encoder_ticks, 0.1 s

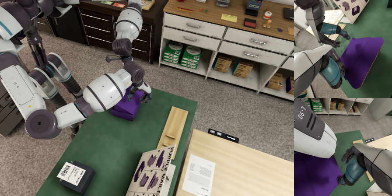R joints 74 33 -69 100 63 -87 22, 640 -57 981, -31 -27 -91, 72 56 -41, 59, tips 21 18 153, 30 98 155, 6 98 154. L joints 96 41 -102 120 58 -70 60, 550 48 978, -22 16 -96, -87 40 27, 0, tips 29 -54 100, 26 -59 154, 8 -54 93. Torso joints 548. Base. Camera 903 -651 1879, -19 56 -81, 94 35 3
2895,2429,1259,3190,2762,1056,2303,59,21,18,153,30,98,155,6,98,154,3141,2514,891,3416,2710,1250,2731,0,29,-54,100,26,-59,154,8,-54,93,548,0,0,2048

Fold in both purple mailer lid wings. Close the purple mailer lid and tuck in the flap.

2908,2383,1246,3127,2779,999,2363,59,21,18,153,30,98,155,6,98,154,3145,2507,887,3415,2710,1243,2720,0,29,-55,100,26,-60,154,9,-54,93,547,0,0,2048
